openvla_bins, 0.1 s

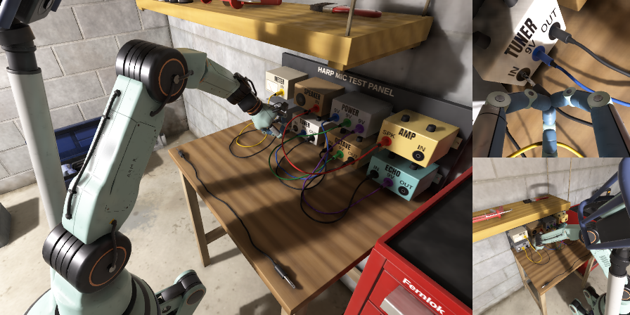R 166 -85 937, 67 50 55, -57 82 -7, 2, tips 0 -9 130, 8 2 134, -9 2 134. Base. Camera 535, -6 -80 -60

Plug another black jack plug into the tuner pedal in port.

130 126 129 128 128 128 0 128 128 128 128 128 128 128 128 128 128 128 128
